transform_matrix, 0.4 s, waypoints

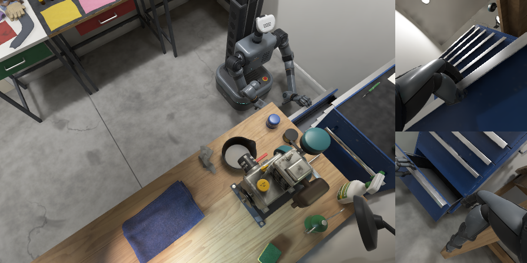R 466 -233 484, 18 9 -98, 92 35 20, 96, tips 17 -13 122, 29 106 123, 6 107 125, -18 107 121. L 587 155 338, 100 2 -4, -4 2 -100, 12, tips 17 -34 122, 25 -63 123, 6 -63 123, -14 -63 121. Base. Camera 939 -1036 2045, -36 19 -91, 55 83 -5
right matrix: -0.356 0.917 0.182 0.466 0.934 0.346 0.085 -0.233 0.015 0.201 -0.980 0.484; gripper: 0.096; thumb: 0.017 -0.013 0.122; index: 0.029 0.106 0.123; middle: 0.006 0.107 0.125; ring: -0.018 0.107 0.121
left matrix: 0.015 -0.036 0.999 0.587 -1.000 0.017 0.015 0.155 -0.018 -0.999 -0.036 0.338; gripper: 0.012; thumb: 0.017 -0.034 0.122; index: 0.025 -0.063 0.123; middle: 0.006 -0.063 0.123; ring: -0.014 -0.063 0.121
base: 0.000 0.000 0.000

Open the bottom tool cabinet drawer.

right matrix: -0.356 0.917 0.183 0.466 0.934 0.346 0.085 -0.233 0.015 0.201 -0.979 0.485
left matrix: 0.014 -0.046 0.999 0.541 -1.000 0.014 0.015 0.154 -0.015 -0.999 -0.046 0.339; gripper: 0.000; thumb: 0.020 -0.061 0.109; index: 0.024 -0.047 0.117; middle: 0.006 -0.057 0.121; ring: -0.013 -0.058 0.120
